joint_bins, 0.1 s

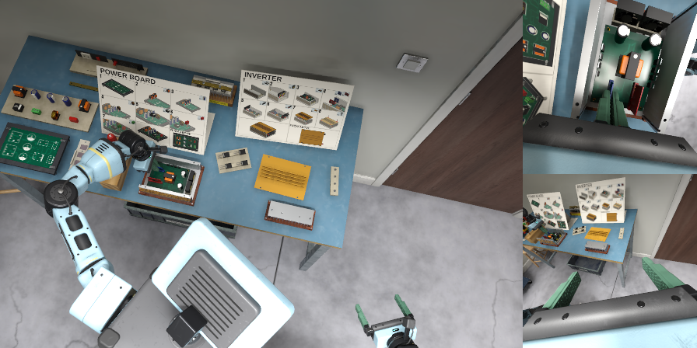R joints 41 65 28 113 -76 91 -17, 428 -413 378, 58 58 -57, 71 -71 1, 110. L joints 110 69 -107 80 -72 65 -66, 503 480 52, 7 -25 -97, -94 -33 1, 3. Torso joints 448. Base. Camera 121 -108 1738, 32 13 -94, 52 -85 6

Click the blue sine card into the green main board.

128 128 128 128 128 128 128 255 128 128 128 128 128 128 128 0 128 128 128 128
